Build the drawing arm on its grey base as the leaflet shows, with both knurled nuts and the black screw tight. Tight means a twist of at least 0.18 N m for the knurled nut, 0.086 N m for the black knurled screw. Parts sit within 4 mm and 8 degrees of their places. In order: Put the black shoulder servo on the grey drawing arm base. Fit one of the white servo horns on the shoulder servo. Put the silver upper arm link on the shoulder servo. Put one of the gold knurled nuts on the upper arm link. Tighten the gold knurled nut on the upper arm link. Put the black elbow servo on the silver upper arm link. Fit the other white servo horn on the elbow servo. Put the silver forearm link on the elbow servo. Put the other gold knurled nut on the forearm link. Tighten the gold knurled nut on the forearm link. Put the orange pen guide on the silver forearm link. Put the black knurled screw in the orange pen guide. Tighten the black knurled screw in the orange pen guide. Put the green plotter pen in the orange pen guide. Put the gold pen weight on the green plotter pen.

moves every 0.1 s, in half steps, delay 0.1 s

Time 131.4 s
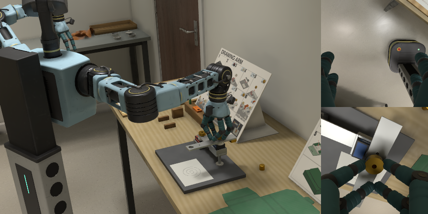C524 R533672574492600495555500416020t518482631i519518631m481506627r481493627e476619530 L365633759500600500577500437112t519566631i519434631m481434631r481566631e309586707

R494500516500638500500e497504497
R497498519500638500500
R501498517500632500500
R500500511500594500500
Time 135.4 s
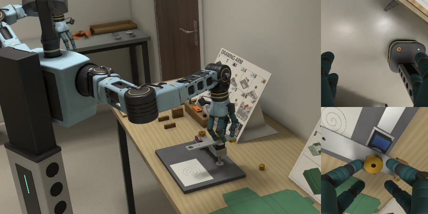C524 R540671575508600496541501591032t518476631i519524632m481523631r481477631e476619530 L365633759500600500577500437112t519566631i519434631m481434631r481566631e309586707

R501498517502366499500
R497498519502366499500e497508497
R494498518500368500500
R492498516500368500500
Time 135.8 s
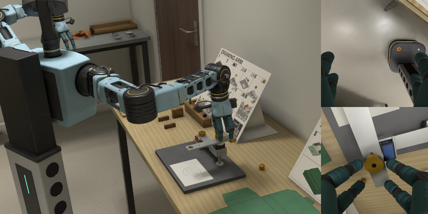C524 R540671578508600502470500595032t518476631i519524632m481523631r481477631e475619530 L365633759500600500577500437112t519566631i519434631m481434631r481566631e309586707

R487500514500368500500
R483500511500368500500
R482498508502368499500e497508497
R480500504502368499500e500508500
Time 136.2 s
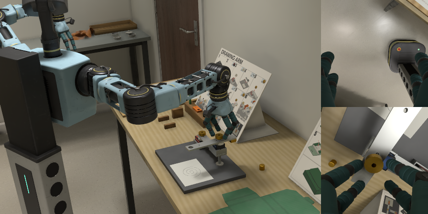C524 R538671580504600508409500542032t518476631i519524632m481523631r481477631e475619530 L365633759500600500577500437112t519566631i519434631m481434631r481566631e309586707

R481502501500374500500t500505500i500494499m500495500r500505500e503508501
R487502499500412500500
Rt500505500i500494500r500505500
Rt500505500i500495500m500495500r500505500
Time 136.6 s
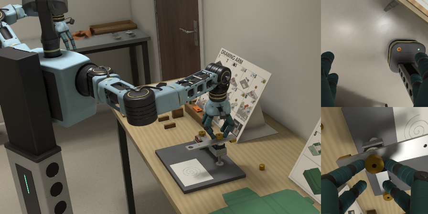C524 R536672581499600509401500485023t518481631i519520631m481519631r481481631e475620530 L365633759500600500577500437112t519566631i519434631m481434631r481566631e309586707

R497498499t500501500i500499500m500499500r500501500
Rt500506498i500491497m500491497r500509497
Rt500511495i500482492m500484493r500516493
Rt500514494i500478490m500481491r500519491
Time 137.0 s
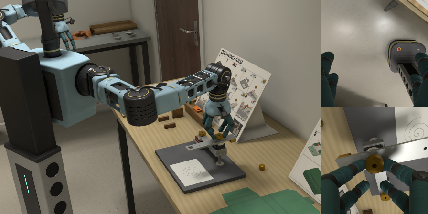C524 R536672581498600509401500485020t518482631i519518631m481511629r481489629e475620530 L365633759500600500577500437112t519566631i519434631m481434631r481566631e309586707

Ri500480491m500487494r500513494
Rt500514495i500479491r500509496
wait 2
R504498500499544498500
R510498498499590498500
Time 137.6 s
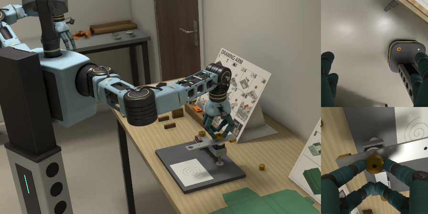C524 R536672581499600509401500486019t518483630i519518631m481506627r481495627e475620530 L365633759500600500577500437112t519566631i519434631m481434631r481566631e309586707

R516498496500622500500
R517498493500630500500e503500501
R515498489500632500500t501513496i500480492m500493497r500507497
R513498486500632500500
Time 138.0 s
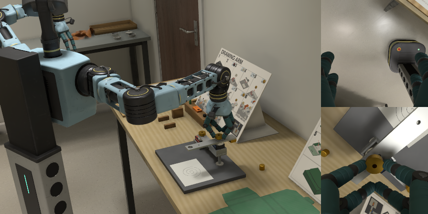C524 R539672580506600507423500564019t518483630i519518631m481506627r481495627e475620530 L365633759500600500577500437112t519566631i519434631m481434631r481566631e309586707

R510498483500632500500
R505498481499632498500t500512496i500481493e500498500
R502498480499632498500t500511496i500482493m500494498r500506498
R498498479500632500500i500483493m500495498r500505498
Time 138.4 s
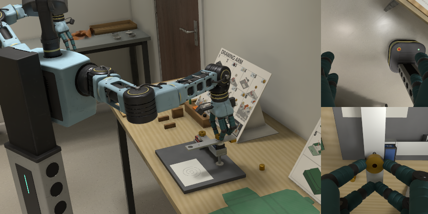C524 R541672576509600500494501600019t519483631i519518631m481506627r481494627e475619530 L365633759500600500577500437112t519566631i519434631m481434631r481566631e309586707

R494498481500632500500t500510497i500483494m500496499r500504498
R490498480500632500500i500484494r500503498e503500501
R486498482500632500500t500509497i500485495m500497499e503506501
R483500485500632500500r500502499
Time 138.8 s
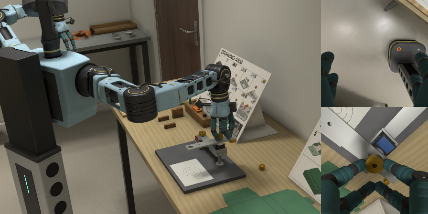C524 R540672573507600494561501579019t519482631i519518631m481507628r481494627e475619530 L365633759500600500577500437112t519566631i519434631m481434631r481566631e309586707

R482500488500632500500i500486495m500498499
R482500493500632500500t500508497r500502499
R480498498500632500500m500499499
R480498500500632500500i501487495e503506501
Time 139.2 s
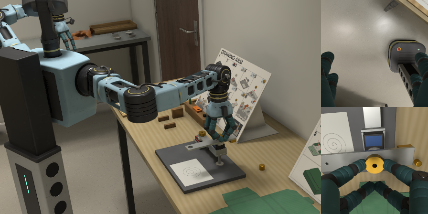C524 R536672572500600491600501509020t519482631i519518631m481507628r481493628e476618530 L365633759500600500577500437112t519566631i519434631m481434631r481566631e309586707

R480500504500632500500i501486495m500498499
R482500508500632500500t500509497i501485495m500497499r500503499
R483500511500632500500t500510496i501484494m500496498r500504498
R487498514500632500500i501484494
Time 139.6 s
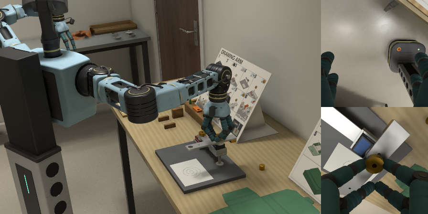C524 R533672573493600494567501426019t519482631i519518631m481507627r481494627e476618530 L365633759500600500577500437112t519566631i519434631m481434631r481566631e309586707

R489498515500632500500i501484494e500502500
R494498516500632500500t500511497i501483494m500495498r500505498e500504500
R497500519500632500500t500511496i501482493r500506497e500504500
R501498517500624500500t500512496i501482493m500494497e500500500
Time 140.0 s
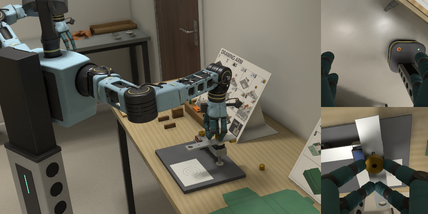C524 R532672577491600501491500400019t519482631i519518631m481507627r481494627e475619530 L365633759500600500577500437112t519566631i519434631m481434631r481566631e309586707

R501498513500590500500i501482493e500500500
R502498506500550500500t500509497i501487495m500496498r500504498
Rt500503499i500495498m500499499r500501499
Rt500499500i500501500m500501500r500499500
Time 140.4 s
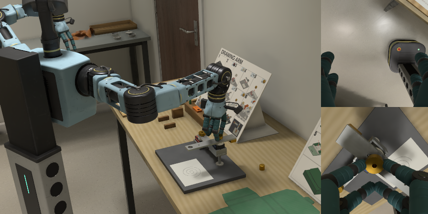C524 R532672578492600504452500412020t518482631i519518631m481507627r481494627e475619530 L365633759500600500577500437112t519566631i519434631m481434631r481566631e309586707

Rt500497500i500503500m500503500r500497500
Rt500495500i500505500m500505501r500495501
R497500499t500494500i500505500m500511502r500489502
Rt500497500i500502500m500512503r500488503
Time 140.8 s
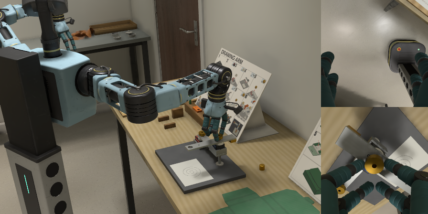C524 R532672578492600504452500412030t518477631i519523631m481512628r481489628e475619530 L365633759500600500577500437112t519566631i519434631m481434631r481566631e309586707

Rm500510503r500489503
Rt500501500m500507502r500493502
Rr500496501
Rr500497500
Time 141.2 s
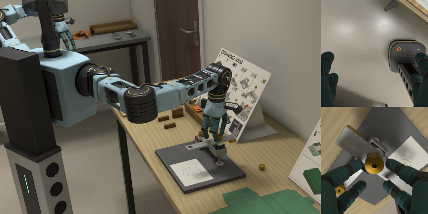C524 R532672578492600504452500412031t518476631i519523631m481523631r481477631e475619530 L365633759500600500577500437112t519566631i519434631m481434631r481566631e309586707

Rr500498500
hold
Rm500501500
R498498496502494499500
R496496491502454499500
R494496485500408500500
R495496483500378500500
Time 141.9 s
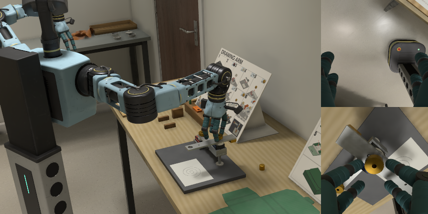C524 R532672578491600504466501406031t518476631i519523631m481523631r481477631e475618530 L365633759500600500577500437112t519566631i519434631m481434631r481566631e309586707

R499498481500366500500e503504501
R502498480500364500500e503508501
R507500480500364500500
R510498483500364500500
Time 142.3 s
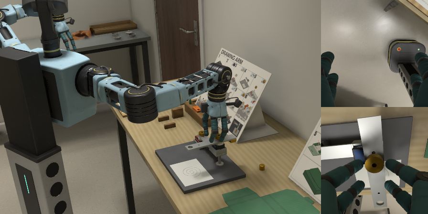C524 R532671574492600496546501411031t518476631i519523631m481524631r481476631e476619530 L365633759500600500577500437112t519566631i519434631m481434631r481566631e309586707

R513500486500364500500
R515498489500364500500
R517498493500364500500e500500500
R518498497500364500500e497506497
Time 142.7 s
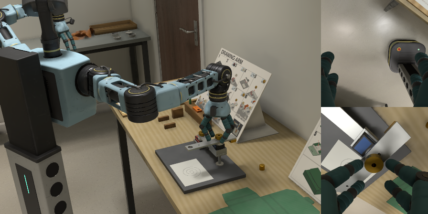C524 R535671572498600491599501486031t518476631i519523631m481524631r481476631e476618530 L365633759500600500577500437112t519566631i519434631m481434631r481566631e309586707

R519498503500364500500
R516498506500364500500
R515498511500364500500
R512498512502364499500e497506497
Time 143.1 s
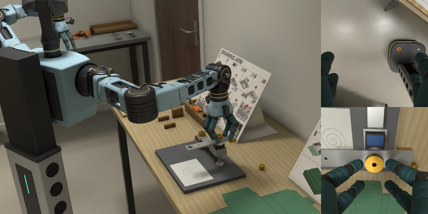C524 R539671573505600493576501565031t518476631i519523631m481524631r481476631e476618530 L365633759500600500577500437112t519566631i519434631m481434631r481566631e309586707

R509500516502364499500
R504500516502364499500
R501500517499364498500
R497498519499364498500
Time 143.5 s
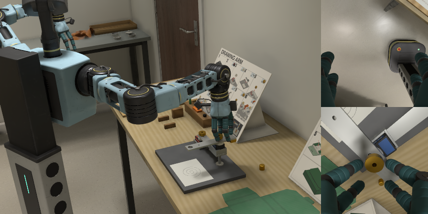C524 R540671576509600500501500600031t518476631i519523631m481524631r481476631e475619530 L365633759500600500577500437112t519566631i519434631m481434631r481566631e309586707

R493498518500364500500e497506497
R489498515500364500500e500508500
R486498513500364500500e500506500
R483498511500364500500e503506501
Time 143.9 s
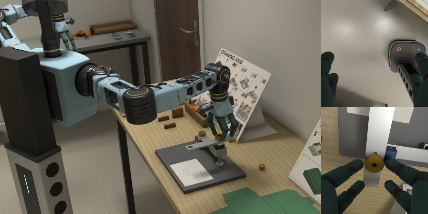C524 R539671580506600506426500567031t518476631i519523631m481524631r481476631e475620530 L365633759500600500577500437112t519566631i519434631m481434631r481566631e309586707

R480498509500364500500e500504500
R478500505500364500500e500502500
R480502500502372499500t500504500i500495500m500496500r500504500e500500500
R486500497502410499500e500502500
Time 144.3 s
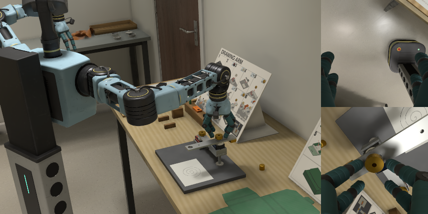C524 R536671581500600509400500499030t518477631i519523631m481523631r481477631e475620530 L365633759500600500577500437112t519566631i519434631m481434631r481566631e309586707

Rt500504500i500495500m500496500r500504500
R497500497500486500500t500504500i500495500m500496500r500504500
Rt500504500i500499500m500496500r500504500
Rt500502499i500496498
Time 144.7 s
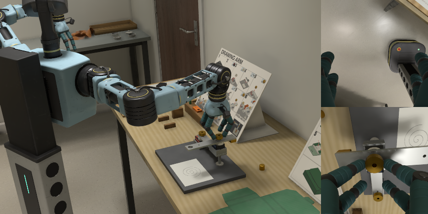C524 R535671581497600509405500470022t518481631i519519632m481518631r481482631e475620530 L365633759500600500577500437112t519566631i519434631m481434631r481566631e309586707

Rt500507497i500487495m500490496r500510496
Rt500512495i500478491m500483492r500517492
R497498499t500514494i500477490m500482491r500518491
Rt500515495i500476490m500487494r500513494
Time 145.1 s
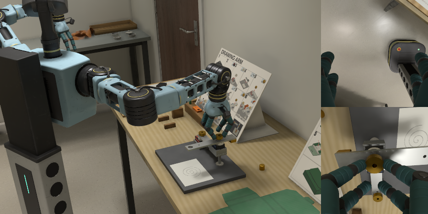C524 R535672581497600509405500470019t518482630i519518631m481506626r481494626e475620530 L365633759500600500577500437112t519566631i519434631m481434631r481566631e309586707

hold
hold
R506498500500548500500m500491496
R513498499500594500500
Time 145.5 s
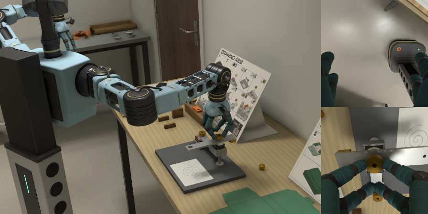C524 R535672581498600509403500477019t518483630i519518631m481506626r481494626e475620530 L365633759500600500577500437112t519566631i519434631m481434631r481566631e309586707

R516498497500626500500t500514495i500478491m500492497r500508497e500498500
R517498495500634500500
R518498490500636500500t500512495i500479491m500494497r500506497
R514498487500636500500t500512496i500480492m500494497r500506497e500496500
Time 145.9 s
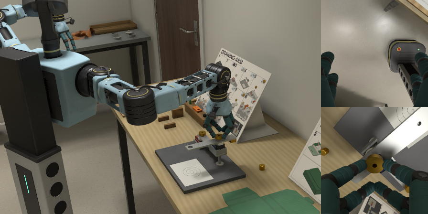C524 R539672580506600507422500563019t518483630i519518631m481506627r481494627e475619530 L365633759500600500577500437112t519566631i519434631m481434631r481566631e309586707

R511498485499634498500t500511496m500495497r500505497
R507500482500634500500i500481493m500496498r500505498
R504500479500636500500r500504498e503500501
R500498478500636500500e503502501
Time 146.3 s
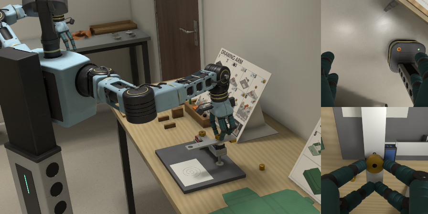C524 R541672576509600500495500600019t518483630i519518631m481506627r481494627e475619530 L365633759500600500577500437112t519566631i519434631m481434631r481566631e309586707

R498498479500636500500e503504501
R493500479500634500500
R488500481500636500500
R484500483500636500500
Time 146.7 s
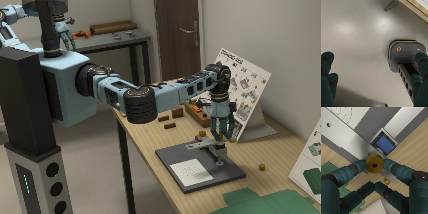C524 R539672573506600493571500570019t518483630i519518631m481506627r481494627e475619530 L365633759500600500577500437112t519566631i519434631m481434631r481566631e309586707

R481500486500636500500
R481500491500634500500e503504501
R481500495500634500500
R480500498500636500500
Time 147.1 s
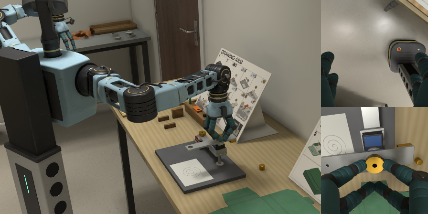C524 R536672572499600491600500494019t518483630i519518631m481506627r481494627e475619530 L365633759500600500577500437112t519566631i519434631m481434631r481566631e309586707

R479500502500636500500
R479500507500636500500e500500500
R483500511500636500500e503506501
R487500514500636500500
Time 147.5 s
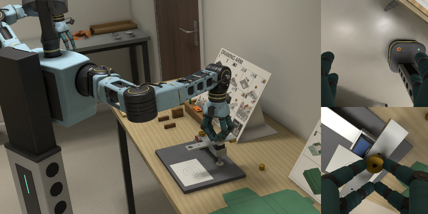C524 R533672573494600494570500428019t518483630i519518631m481506627r481494627e475619530 L365633759500600500577500437112t519566631i519434631m481434631r481566631e309586707

R489500515500636500500
R492500516500634500500
R497500519500634500500e500502500
R501500517500628500500e500504500
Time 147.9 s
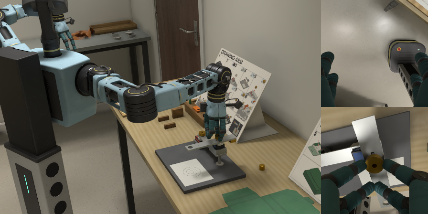C524 R532672577491600501483500401019t518482630i519518631m481506627r481494627e475618530 L365633759500600500577500437112t519566631i519434631m481434631r481566631e309586707

R503500512502594499500
R500498506502552499500t500508498i499486495m500497499r500503499
Rt500503499i500495498m500499499r500501499
Rt500499500i500501500m500501500r500499500
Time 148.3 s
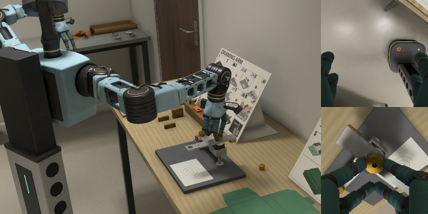C524 R532672578492600505452500412021t518481631i519519631m481507627r481493627e475619530 L365633759500600500577500437112t519566631i519434631m481434631r481566631e309586707

R499500498t500497500i500503500m500503500r500497500
Rt500495500i500505500m500505501r500495501
Rt500495500i500505500m500511502r500489502
Ri500503500m500512503r500488503
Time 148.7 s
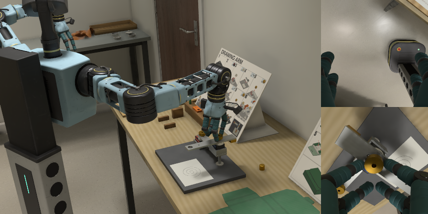C524 R532672578492600505452500412029t518477631i519523631m481512628r481488628e475619530 L365633759500600500577500437112t519566631i519434631m481434631r481566631e309586707

Rt501500500m500510503r500490503
Rm500507502r500493502
hold
hold
R495496493500454500500m500502500
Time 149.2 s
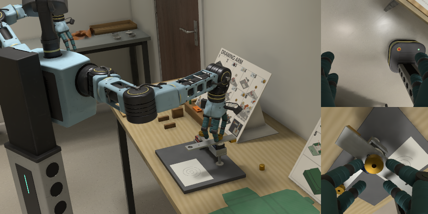C524 R532672578492600505452500412031t519477631i519524631m481522631r481478631e475619530 L365633759500600500577500437112t519566631i519434631m481434631r481566631e309586707

R494496485500406500500r500499500
R496496480500374500500
R500498478500366500500e503504501
R502500480500364500500e503506501
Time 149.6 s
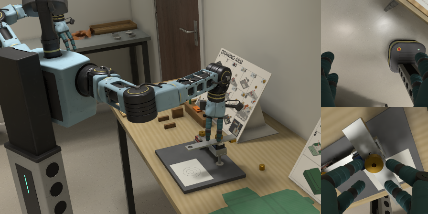C524 R532671576491600500506500400031t519477631i519524631m481524631r481477631e475618530 L365633759500600500577500437112t519566631i519434631m481434631r481566631e309586707

R507500482500362500500e503506501
R511498485500362500500
R513498486498362501500
R515498489498364501500
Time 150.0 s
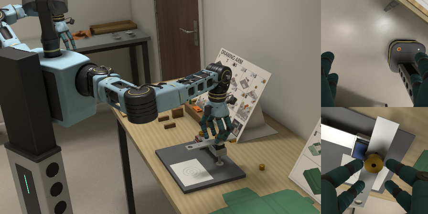C524 R534671572495600493585501448031t519477631i519524631m481524631r481477631e476619530 L365633759500600500577500437112t519566631i519434631m481434631r481566631e309586707

R517498493500364500500
R519500499500364500500e497504497
R518500501500364500500e497508497
R516500506500364500500
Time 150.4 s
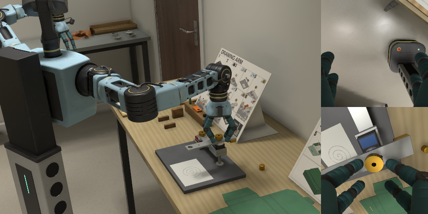C524 R537672572502600491596501530031t519477631i519524631m481524631r481477631e476619530 L365633759500600500577500437112t519566631i519434631m481434631r481566631e309586707

R515498511500362500500
R513498514500362500500
R509498516502362499500
R503498518502364499500e497508497
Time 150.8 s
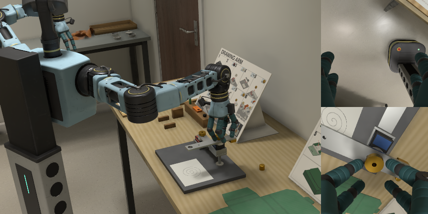C524 R540671575508600496540501592031t519477631i519524631m481524631r481477631e475618530 L365633759500600500577500437112t519566631i519434631m481434631r481566631e309586707

R499498518500364500500
R497498519499364498500
R493500518500364500500
R487500516500364500500e497508497
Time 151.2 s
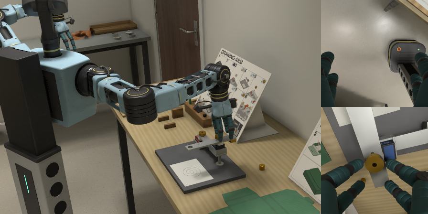C524 R540671578508600503458501591031t519477631i519524631m481524631r481477631e475619530 L365633759500600500577500437112t519566631i519434631m481434631r481566631e309586707

R486500513500364500500
R482498510502362499500
R481498506500362500500
R477500503500364500500
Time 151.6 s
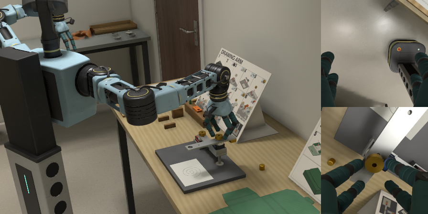C524 R538671580504600508407500538031t519477631i519524631m481524631r481477631e475620530 L365633759500600500577500437112t519566631i519434631m481434631r481566631e309586707

R480502498500372500500t500505500i500495500m500496500r500504500e499508498
R486502497500410500500e500506500
R492500497t500505500i500495500m500496500r500504500
R495500498500486500500t500505500i500495500m500496500r500504500
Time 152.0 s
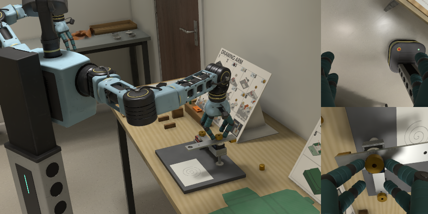C524 R535672580497600508405500468023t519481631i519520631m481520631r481480631e475620530 L365633759500600500577500437112t519566631i519434631m481434631r481566631e309586707

R497498499t500499500i500499500m500496500r500504500
Rm500496501
Rt500506498i500491497m500494498r500506498
Rt500513495i500482493m500487494r500513494
